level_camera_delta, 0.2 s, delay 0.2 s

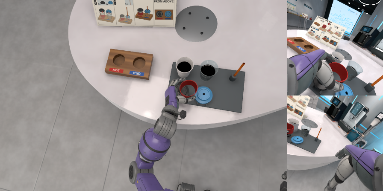R 366 748 -1, 0 100 0, 40 0 92, 96, tips 15 -12 123, 21 106 124, 4 106 125, -13 107 122. L 79 892 280, 72 56 40, 48 0 -87, 67, tips 15 -6 124, 24 -88 125, 6 -88 125, -10 -40 65. Base. Camera 997, -12 95 28, 99 12 0

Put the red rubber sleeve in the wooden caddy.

R500500500 L402499535500490501498t501499500i500501500m500500500r500500499
